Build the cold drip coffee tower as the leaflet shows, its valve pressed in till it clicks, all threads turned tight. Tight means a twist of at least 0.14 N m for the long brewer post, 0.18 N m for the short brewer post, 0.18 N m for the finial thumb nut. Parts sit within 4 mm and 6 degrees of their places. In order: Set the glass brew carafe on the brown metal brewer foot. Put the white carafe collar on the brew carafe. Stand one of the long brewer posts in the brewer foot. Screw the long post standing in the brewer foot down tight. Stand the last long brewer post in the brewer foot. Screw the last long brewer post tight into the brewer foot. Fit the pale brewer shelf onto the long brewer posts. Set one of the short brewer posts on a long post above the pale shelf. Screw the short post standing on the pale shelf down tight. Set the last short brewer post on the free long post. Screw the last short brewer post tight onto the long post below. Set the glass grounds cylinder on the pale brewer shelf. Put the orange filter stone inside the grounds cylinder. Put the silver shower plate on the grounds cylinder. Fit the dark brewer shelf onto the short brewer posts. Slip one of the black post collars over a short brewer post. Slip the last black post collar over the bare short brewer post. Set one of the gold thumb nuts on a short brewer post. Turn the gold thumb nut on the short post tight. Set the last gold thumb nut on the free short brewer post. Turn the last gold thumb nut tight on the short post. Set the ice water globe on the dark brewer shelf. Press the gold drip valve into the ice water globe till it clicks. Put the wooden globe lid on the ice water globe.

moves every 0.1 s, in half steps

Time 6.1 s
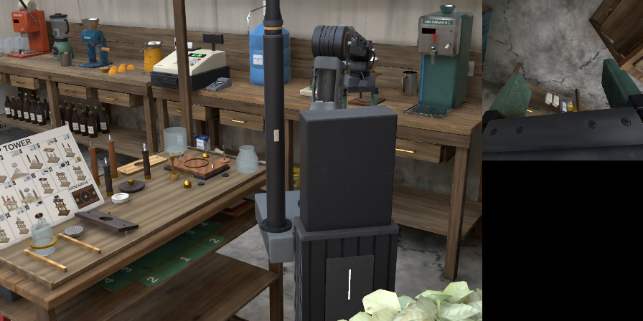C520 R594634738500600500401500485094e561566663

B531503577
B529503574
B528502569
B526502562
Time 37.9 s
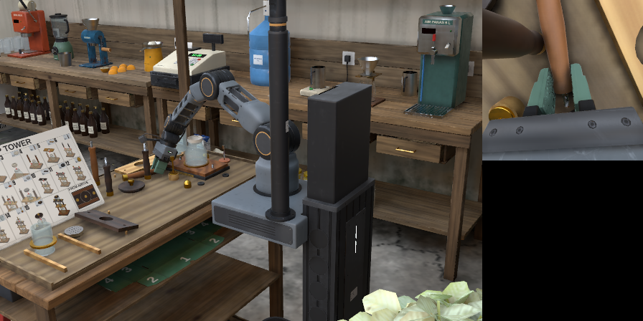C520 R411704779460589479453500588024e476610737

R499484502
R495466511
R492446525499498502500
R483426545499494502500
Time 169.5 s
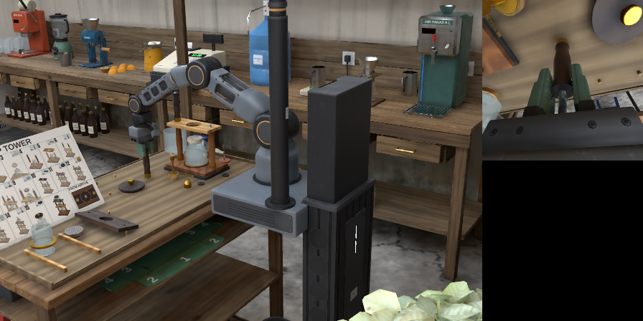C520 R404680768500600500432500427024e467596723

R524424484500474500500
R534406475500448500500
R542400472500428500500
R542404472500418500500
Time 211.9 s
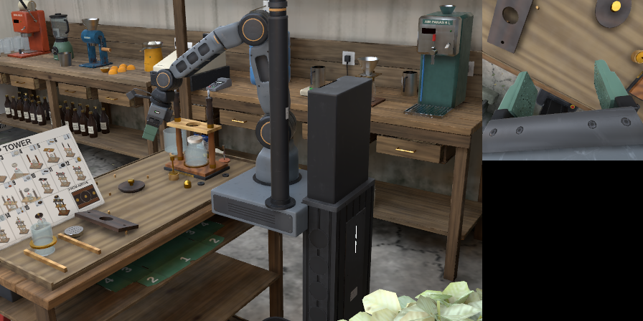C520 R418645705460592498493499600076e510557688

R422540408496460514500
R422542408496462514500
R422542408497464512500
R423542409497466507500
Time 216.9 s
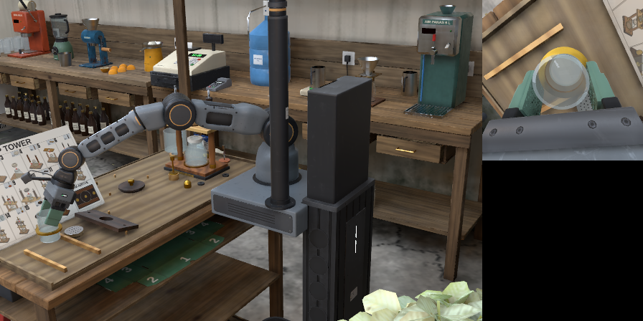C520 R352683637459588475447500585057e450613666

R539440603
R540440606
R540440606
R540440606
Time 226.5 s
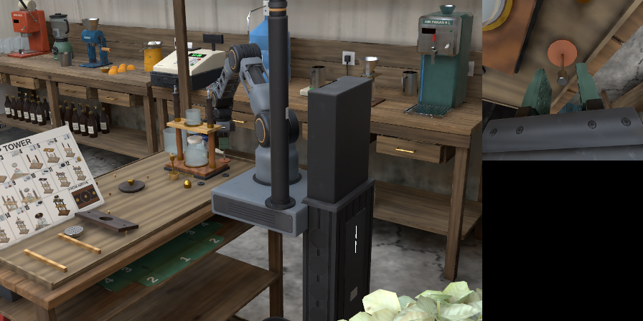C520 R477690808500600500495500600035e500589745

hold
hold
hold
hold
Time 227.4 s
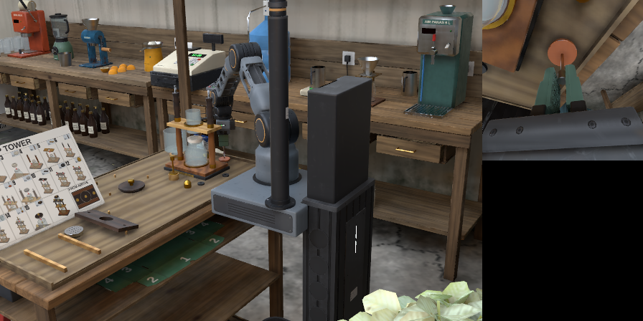C520 R476687808500600500495500600011e500588744

R504432491
R505406487
R506388485
R507380483500502500500
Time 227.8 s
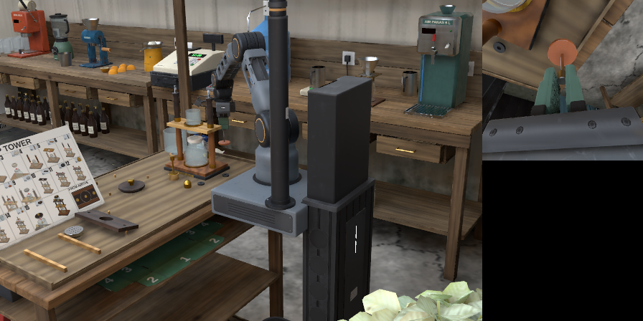C520 R478666805500600501496499600011e504578736

R505380483
R503380484
R499382482498502499500
R487386475
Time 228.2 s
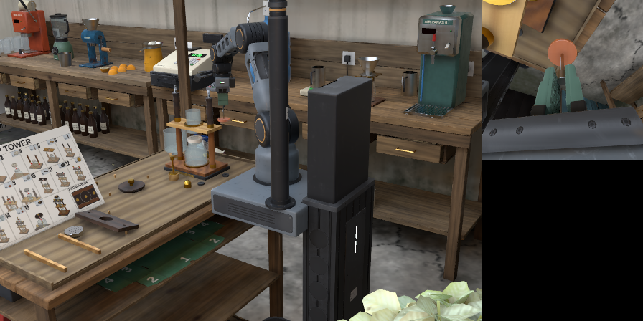C520 R478644802500600501497499600011e507570726

R468392469
R438414463
R414442457500502500500
R401472458
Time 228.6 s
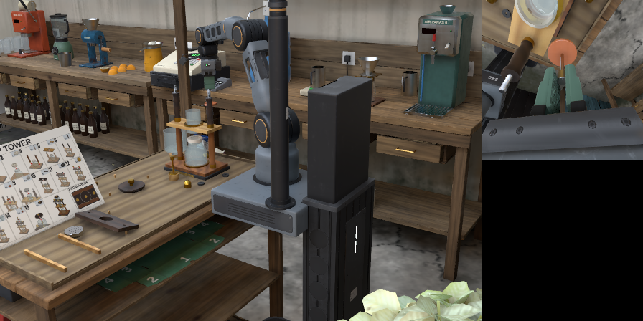C520 R464625793500600501498499600011e505566719

R403494461
R425506473499500502500
R453508482
R480504491
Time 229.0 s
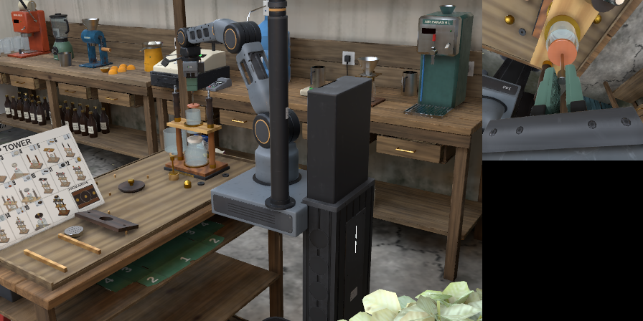C520 R450626788500600500498500600011e499568719

R494502498
hold
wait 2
R500500500
R500502500
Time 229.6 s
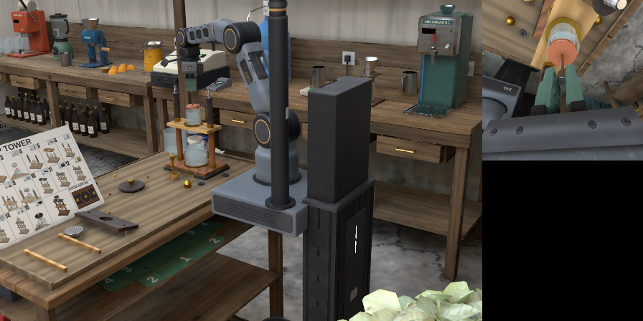C520 R450626788499600500498500600011e499568719

R501506503
R501510503
R502512501501500503500
R502512501
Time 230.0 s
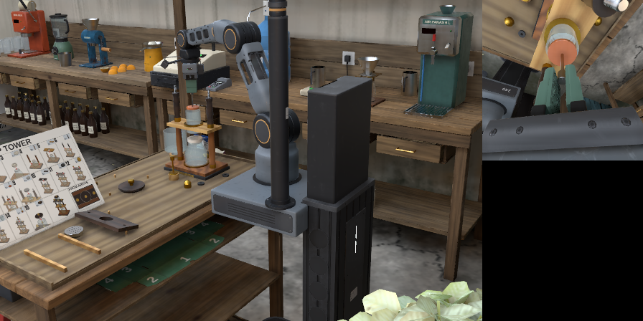C520 R450628788499600501498499600011e499568719

R502510501
R500512500
R500512500
R500510500
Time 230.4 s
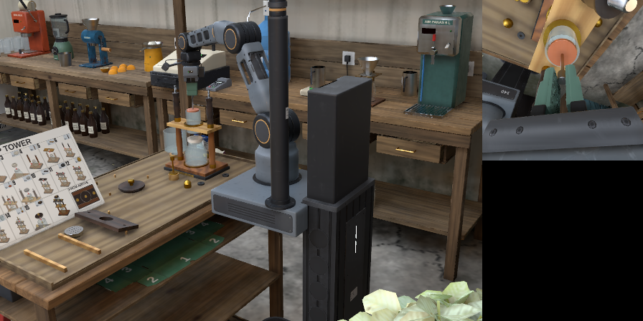C520 R450630788498600501498499600011e499568719

hold
hold
hold
R500508500
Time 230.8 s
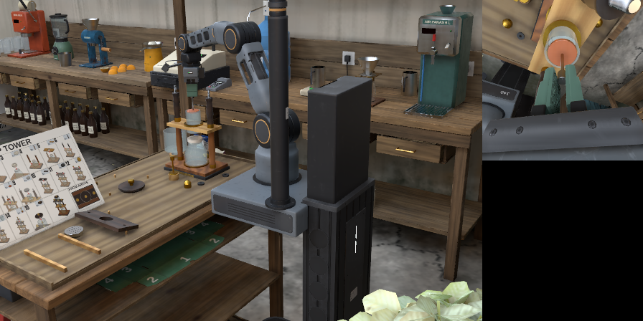C520 R450631788498600501498499600011e499568719

R500520500
R500538500
R500550500
R500556500
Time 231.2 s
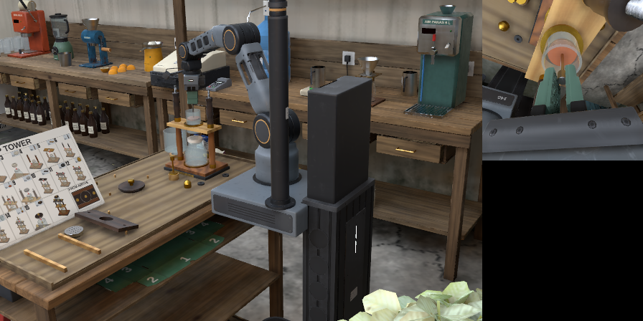C520 R450638788498600501498499600011e498569720

R500556500
R500546500
R500534500
R501526498
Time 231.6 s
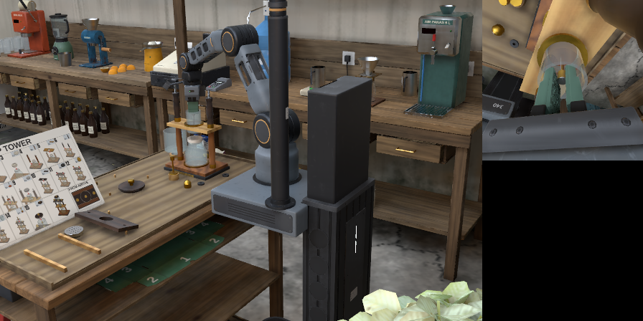C520 R450649788498600501498499600011e496571722

R500514500
R500504500
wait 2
R500504500500500500510
R500504500500500500503
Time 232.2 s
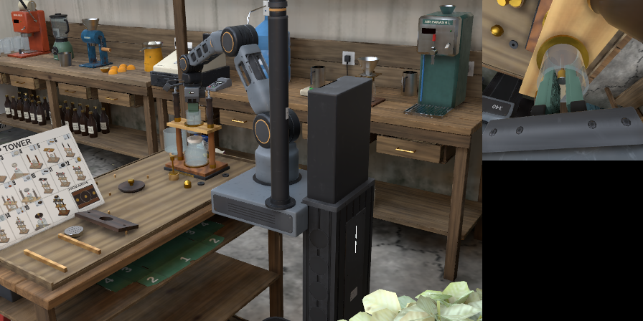C520 R450650788498600501498499600011e496571722

R500500500
R500494500
R500480500
R500466500
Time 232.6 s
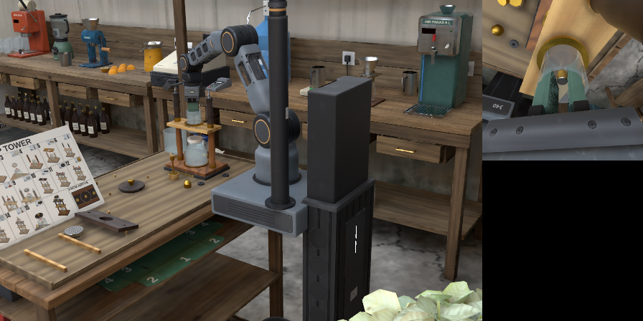C520 R450648788498600501498499600014e496571722

R500468500
R500484500
R500496500
hold
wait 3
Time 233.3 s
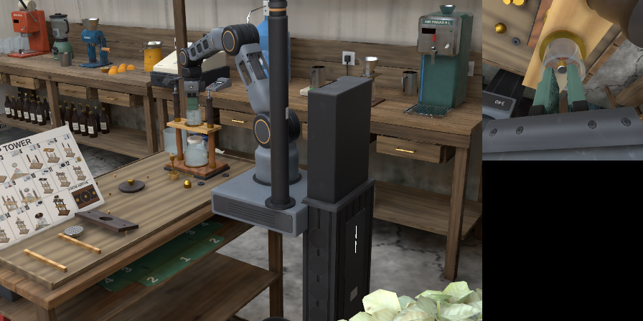C520 R450644788498600501498499600014e497570721

R497484497500500500540
R493468486500500500540
R473468456500496500540
R453480426500490500540
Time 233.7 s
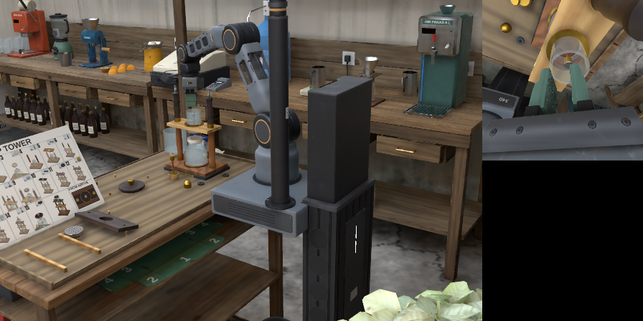C520 R448639784498600501497499600026e497568718

R439504407500486500540
R437524402499484502540
R437540402499482502532
R437544402499480502500
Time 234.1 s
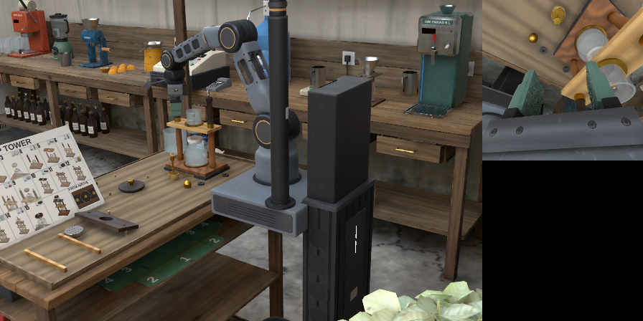C520 R434643764498600501486499599062e495566710

R437546402499478502500
R439546403498478504500
R439548403498478504500
R439546403497476503500
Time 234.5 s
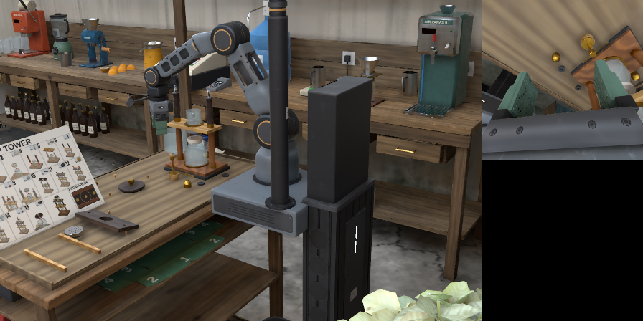C520 R421653743496600500470499595076e489567704

R439546403497474501500
R437546402499474502500
R437546402498474504500
R437546402497474503500
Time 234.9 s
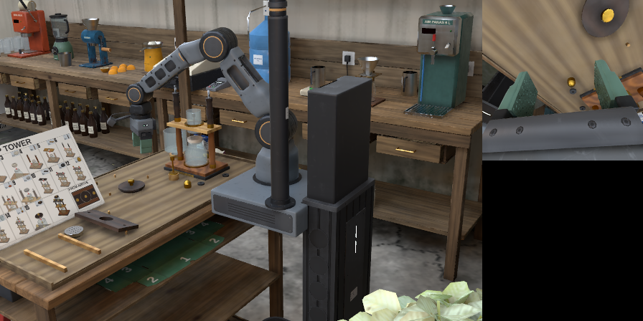C520 R408663722495600498452499588076e479571699

R438546404497474503500
R439548403498474504500
R439546403499476502500
R439546403497476501500
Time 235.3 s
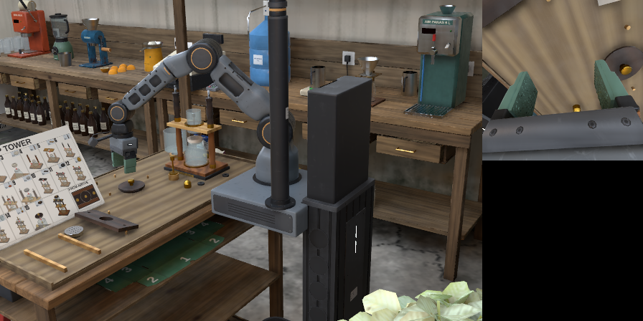C520 R395673702495600496437499577076e468579692

R436546404497476503500
R436546404497476503500
R436546404499478502500
R439546403499480502500
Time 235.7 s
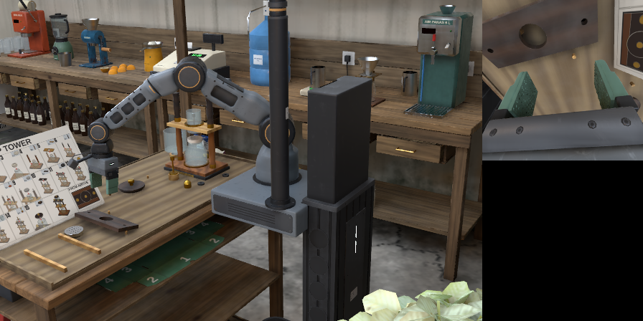C520 R383681683495600494425500567076e457591684

R439546403497482501500
R440546405497484501500
R444542416497486501500
R452534430499490502500
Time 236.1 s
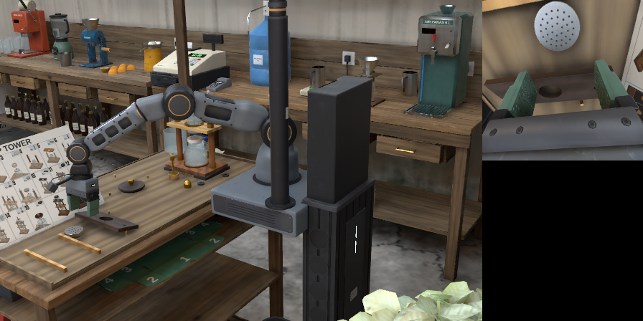C520 R369692661495600492417500555076e449611674

R466522453499494502500
R481514473
hold
R496500498499500502500
